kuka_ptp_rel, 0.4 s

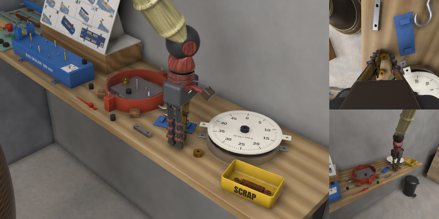R joints 33 34 35 77 0 35 -123, 548 -338 26, -1 1 -100, 100 1 -1, 22. Torso joints 313. Camera -236 -845 723, 68 48 -55, 58 -82 0

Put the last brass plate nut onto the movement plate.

PTP_REL {A1 -0.50, A2 -3.78, A3 -0.77, A4 2.02, A5 0.15, A6 2.13, A7 -3.62}
GRIP(17.6)
